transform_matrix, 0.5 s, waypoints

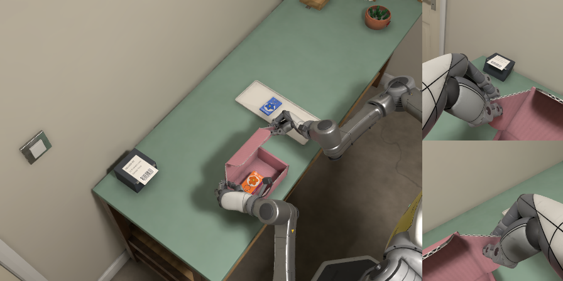R 652 -126 167, 57 52 -64, 68 -73 2, 0, tips 17 43 133, 18 55 135, 7 48 76, -11 43 68. L 644 143 166, 58 -52 -62, -70 -71 -5, 0, tips 17 -43 134, 26 -56 135, 6 -56 135, -12 -52 131. Base. Camera 228 713 1500, 35 -43 -83, -79 -61 -3
right matrix: 0.456 0.684 0.569 0.652 0.448 -0.729 0.517 -0.126 0.769 0.019 -0.639 0.167; gripper: 0.000; thumb: 0.017 0.043 0.133; index: 0.018 0.055 0.135; middle: 0.007 0.048 0.076; ring: -0.011 0.043 0.068
left matrix: 0.417 -0.700 0.580 0.644 -0.465 -0.713 -0.525 0.143 0.781 -0.051 -0.623 0.166; gripper: 0.000; thumb: 0.017 -0.043 0.134; index: 0.026 -0.056 0.135; middle: 0.006 -0.056 0.135; ring: -0.012 -0.052 0.131
base: 0.000 0.000 0.000

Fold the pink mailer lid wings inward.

right matrix: 0.548 0.501 0.670 0.645 0.327 -0.866 0.379 -0.113 0.770 0.011 -0.638 0.166; thumb: 0.021 0.071 0.120; index: 0.024 0.025 0.119; middle: 0.007 0.048 0.071; ring: -0.011 0.045 0.062
left matrix: 0.519 -0.498 0.694 0.637 -0.331 -0.866 -0.374 0.126 0.788 -0.036 -0.615 0.166; thumb: 0.020 -0.071 0.120; index: 0.021 -0.040 0.128; middle: 0.006 -0.048 0.131; ring: -0.012 -0.049 0.129
